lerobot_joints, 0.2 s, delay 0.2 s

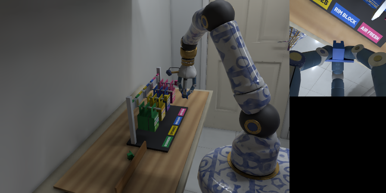R joints 20 24 -36 102 20 58 21, 367 -333 190, 6 1 -100, 7 -100 0, 9, tips 0 -14 146, 11 9 146, -8 5 145. Torso joints 582. Base. Camera 124 694 673, 37 -83 -42, -92 -38 -7
{"j1.pos": 20.2, "j2.pos": 24.2, "j3.pos": -36.4, "j4.pos": 102.1, "j5.pos": 20.3, "j6.pos": 58.0, "j7.pos": 21.4, "grip.pos": 6, "thumb_x.pos": 0.0, "thumb_y.pos": -13.7, "thumb_z.pos": 145.8, "index_x.pos": 11.2, "index_y.pos": 8.7, "index_z.pos": 146.1, "middle_x.pos": -8.4, "middle_y.pos": 4.8, "middle_z.pos": 144.9, "t1.pos": 581.6, "forward.pos": 0.0, "left.pos": 0.0, "turn_left.pos": 0.0}

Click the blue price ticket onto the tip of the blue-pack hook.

{"j1.pos": 15.1, "j2.pos": 28.2, "j3.pos": -41.7, "j4.pos": 91.3, "j5.pos": 22.6, "j6.pos": 66.9, "j7.pos": 51.1, "grip.pos": 28, "thumb_x.pos": 0.0, "thumb_y.pos": 19.2, "thumb_z.pos": 121.8, "index_x.pos": -26.8, "index_y.pos": -18.3, "index_z.pos": 107.2, "middle_x.pos": 27.5, "middle_y.pos": -15.1, "middle_z.pos": 109.0, "t1.pos": 581.6, "forward.pos": 0.0, "left.pos": 0.1, "turn_left.pos": 0.0}
